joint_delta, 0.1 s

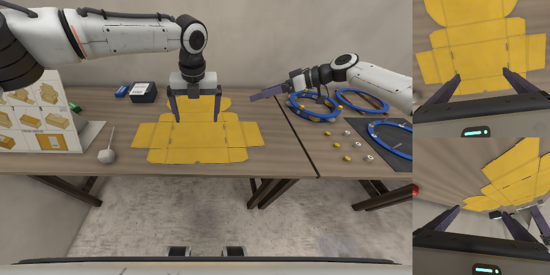R joints 86 46 -89 57 137 -57 131, 677 -230 913, 39 71 -59, -75 61 25, 128. L joints 107 11 -105 74 105 -81 61, 537 36 903, 9 0 -100, 2 -100 0, 128. Torso joints 274. Base. Head 0 49. Camera 148 0 1240, 66 0 -75, 0 -100 0

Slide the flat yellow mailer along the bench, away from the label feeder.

R490497506489516497514500 L482495496482490510488500 B500500500
